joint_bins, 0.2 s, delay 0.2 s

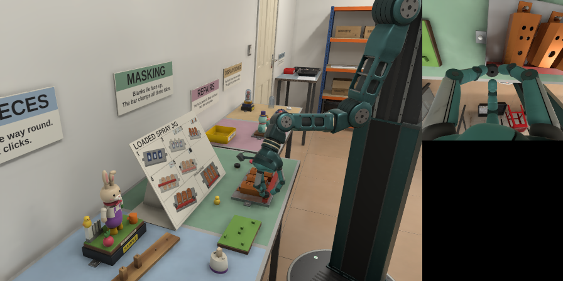R joints 32 8 85 20 -63 143, 427 -187 58, -7 -1 -100, -100 0 7, 25, tips 0 -20 152, 18 11 152, -19 11 152. Torso joints 811. Base. Camera 1217 356 601, -65 -67 -36, -72 69 0

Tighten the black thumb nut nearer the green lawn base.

131 147 99 140 82 52 52 128 127 129 128 129 129 128 129 129 128 128 128 128
